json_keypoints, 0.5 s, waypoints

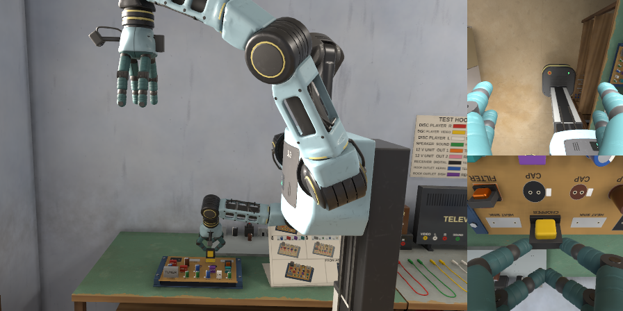R 316 -481 101, -1 -51 -86, 100 -2 0, 28, tips 19 -21 129, 19 23 130, -19 4 125, -19 -5 125. L 460 181 680, 0 0 -100, 0 -100 0, 112, tips 19 66 131, 19 -66 131, -19 -66 131, -19 66 131. Base. Camera 308 956 702, -5 -98 -17, -100 4 3
{"right": {"points": [317.2, -419.4, 204.3, 291.9, -480.5, 101.4, 339.5, -481.5, 101.3], "thumb": [18.7, -21.0, 129.2], "index": [18.6, 22.9, 130.1], "middle": [-18.6, 4.5, 124.6], "ring": [-18.6, -4.8, 125.0]}, "left": {"points": [460.4, 181.0, 799.7, 460.3, 115.3, 679.6, 460.1, 247.0, 679.7], "thumb": [18.6, 66.1, 131.0], "index": [18.6, -66.1, 131.0], "middle": [-18.6, -66.1, 131.0], "ring": [-18.6, 66.1, 131.0]}, "base": [0.0, 0.0, 0.000]}

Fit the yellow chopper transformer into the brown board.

{"right": {"points": [315.8, -442.8, 185.5, 299.8, -504.6, 82.6, 332.5, -504.2, 82.5], "thumb": [18.0, 14.6, 110.2], "index": [17.6, -28.1, 90.1], "middle": [-18.6, -25.9, 99.9], "ring": [-18.6, 26.2, 98.0]}, "left": {"points": [460.3, 180.6, 799.7, 460.1, 114.9, 679.7, 460.0, 246.6, 679.8]}, "base": [-0.1, 0.0, 0.000]}
